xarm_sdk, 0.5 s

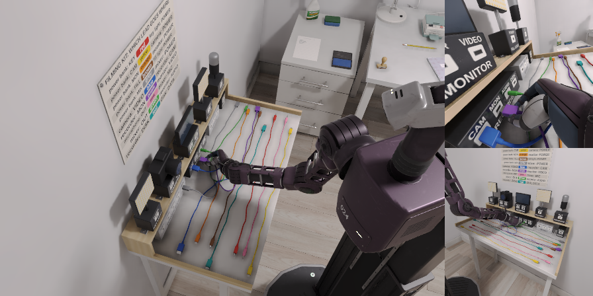R 283 -586 824, 65 -48 -59, -62 -78 -5, 7, tips 13 24 105, 13 51 106, 6 37 53, -8 34 48, -17 32 46. Base. Camera 555 289 2048, -22 -58 -78, -93 36 0
arm.set_servo_cartesian([283.4, -585.6, 824.0, -175.6, -53.6, -42.1])
arm.set_gripper_position(71)
arm.move_thumb(13.2, 24.4, 104.5)
arm.move_index(12.9, 50.9, 105.7)
arm.move_middle(5.7, 36.6, 53.3)
arm.move_ring(-7.9, 34.1, 48.4)
arm.move_little(-17.0, 32.2, 45.7)
base.move(0.0, 0.0, 0.0)

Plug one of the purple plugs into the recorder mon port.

arm.set_servo_cartesian([285.5, -588.1, 824.2, -175.1, -53.0, -42.0])
arm.set_gripper_position(0)
arm.move_thumb(15.2, 48.3, 95.5)
arm.move_index(17.9, 27.4, 95.5)
arm.move_middle(5.6, 36.5, 53.8)
arm.move_ring(-8.1, 34.3, 47.9)
arm.move_little(-16.4, 32.2, 46.1)
base.move(0.1, 0.0, 0.0)
